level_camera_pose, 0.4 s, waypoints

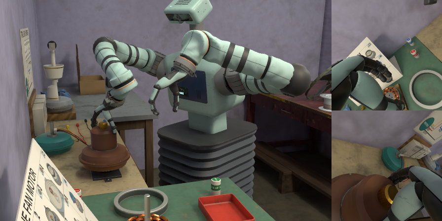R -219 369 1203, 1 100 0, -77 1 63, 81, tips 9 -11 101, 17 88 102, 3 93 101. L -2 238 972, 0 100 0, 88 0 48, 46, tips 13 -10 105, 20 -68 105, 5 -69 105. Base. Camera 527, 0 24 97, 100 0 0
R445592551501600500423501563081t500500500i500500500m500500500 L500559493500600500588500548046t500500500i500500500m500500500 B500500500

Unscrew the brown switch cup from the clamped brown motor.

R445592551500600500475500597081t506493498i500509498m500500502 L499560493500600500588500548047t500501500
